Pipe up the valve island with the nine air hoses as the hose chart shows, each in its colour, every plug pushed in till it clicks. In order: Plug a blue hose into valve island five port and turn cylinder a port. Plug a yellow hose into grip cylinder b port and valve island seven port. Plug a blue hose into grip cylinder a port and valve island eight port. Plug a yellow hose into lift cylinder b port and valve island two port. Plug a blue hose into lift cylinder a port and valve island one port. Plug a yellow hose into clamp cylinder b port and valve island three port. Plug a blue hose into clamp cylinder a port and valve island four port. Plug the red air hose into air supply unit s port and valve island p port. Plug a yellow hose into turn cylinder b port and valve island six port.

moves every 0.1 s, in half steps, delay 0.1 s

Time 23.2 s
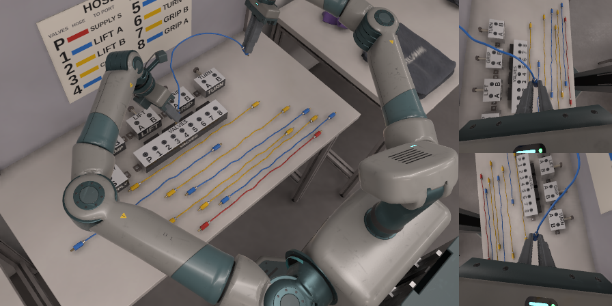C560 R534745492475592470459518589013e623692467 L483745422542589515574475438013e449694327

R396520496499516552500 L536536579552488491500
R400530498501514552500 L533548571552490493500
R404554502501512552500 L529568561550492495500
R410578506501510546500 L523586548546494497500
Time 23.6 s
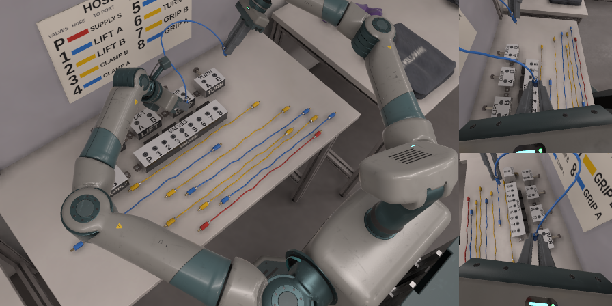C560 R517748492449581471463509592013e625701468 L488750435545580540577488438013e447703323

R426602507501506534500 L515600534534496497500e498592478
R446614505502504522500 L510606520522498498500
R468610501 L506598508
R486600500 L504586502
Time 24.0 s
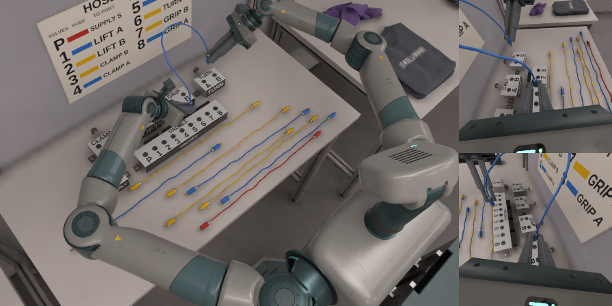C560 R504761493433569474465502594013e623715467 L491764442545569557579499439013e446717320

R496576498 L504564498502500500500
R500556498 L502546498
R502534498 L502528496
hold
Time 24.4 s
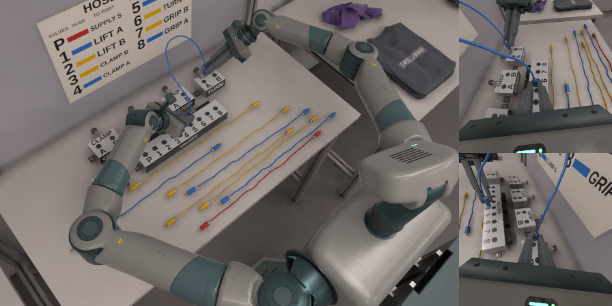C560 R502775494431568474466501594013e622723466 L491776443545568558579500439013e447725319

hold
L500500498
R500498496
hold
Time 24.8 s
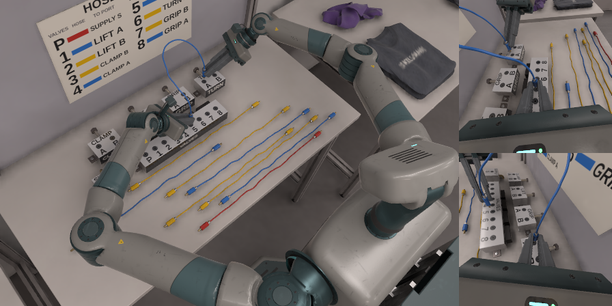C560 R502778494431568475466501594013e622724466 L491778443545568558579500439013e447726319

hold
R500506496500500502500 L500508500502502500500
R500512494 L500518500504502502500
R500518494 L500522500
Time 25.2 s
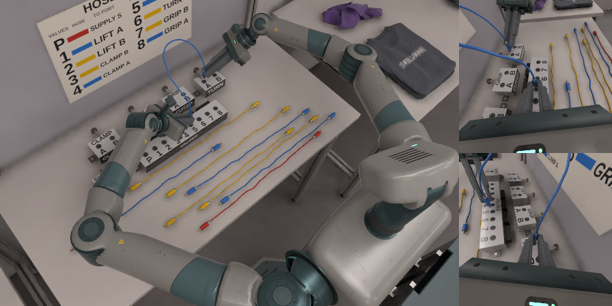C560 R502779494431568474466501594013e622724466 L491779443546568558579500438013e447726319

R500518496500502502500 L500522500
R502518496 L500518498
R502518496 L502518498
R502518498 L502518498
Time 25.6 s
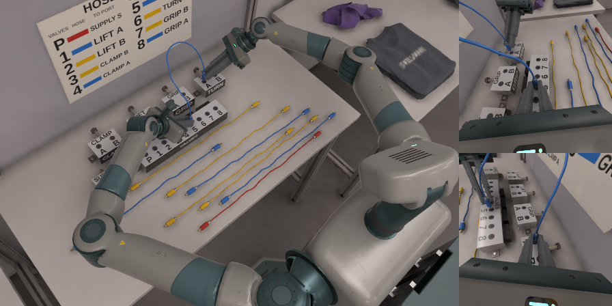C560 R502782493430567475466500594013e622727465 L491782443545567559578501438013e448729319

R502520498 L502520498
R500524496 L500524496
R500532496 L500532498
R500540496 L500540498
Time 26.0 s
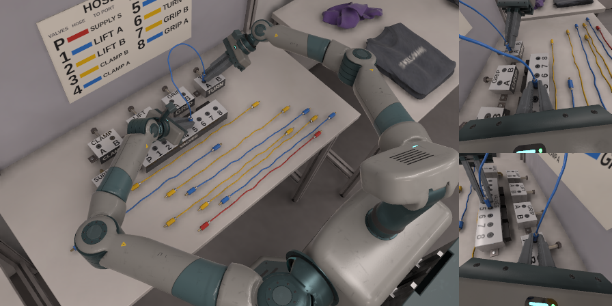C560 R502784493429566475467500594013e622728465 L491784443545566559578502438013e448730319

R500542496 L500542498
R500542496 L500542498
hold
hold
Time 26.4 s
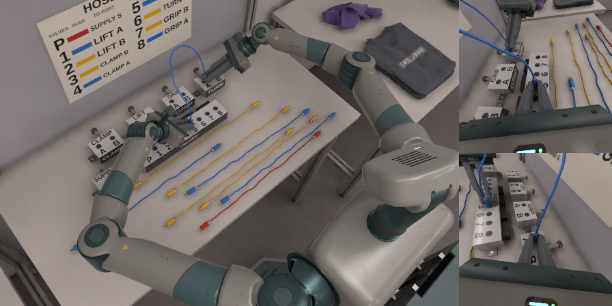C560 R502786493428565475467499594013e621731464 L491786443546565561578502438013e449733319

hold
hold
R500530496 L500530498
R500520496 L500520498
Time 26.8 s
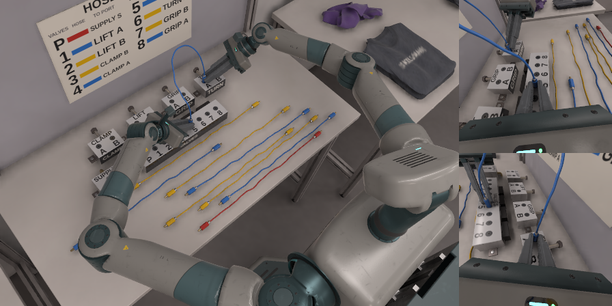C560 R502786493428565475467499594013e621731464 L491786443546564561578502438013e449734319

R500508496 L500508498
R500500496 L500500498
R500496496 L500496496
L500494496
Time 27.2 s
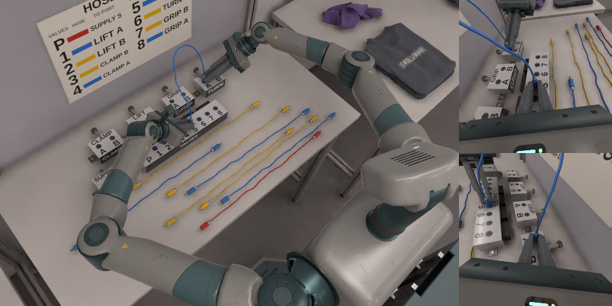C560 R502786493429566475467500594013e621730465 L491786443546566559578501438013e449732319

L500494496498500502500
hold
hold
hold
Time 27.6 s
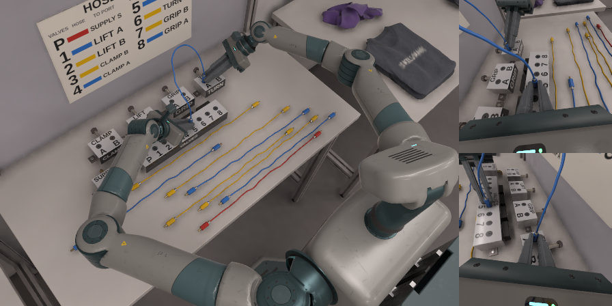C560 R502786493430567475467500594013e622729465 L491786443546567559578501438013e448731319

hold
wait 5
L502496496
hold
hold
